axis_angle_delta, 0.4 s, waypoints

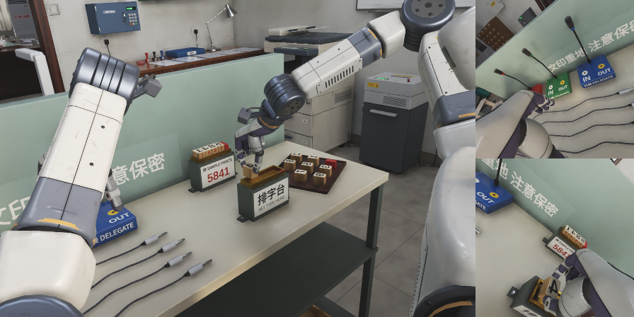R 547 -290 903, 0 1 -100, 94 -34 0, 16, tips 15 26 124, 16 69 125, 6 45 62, -10 42 56, -22 42 51. L 619 126 1012, 0 0 -100, -100 0 0, 96, tips 15 12 123, 21 -106 124, 4 -106 125, -13 -107 122, -28 -104 102. Camera 137 462 1295, 47 -79 -40, -87 -49 -5

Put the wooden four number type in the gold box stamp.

right position: -0.4 0.2 -1.1; rotation: -0.78 0.23 -0.59 0.9; gripper: 0.0; thumb: 0.2 2.0 -0.6; index: 0.2 -1.9 -0.6; middle: 0.0 0.0 0.0; ring: 0.0 0.0 0.0; little: 0.1 -0.1 0.0
left position: 0.0 0.0 0.0
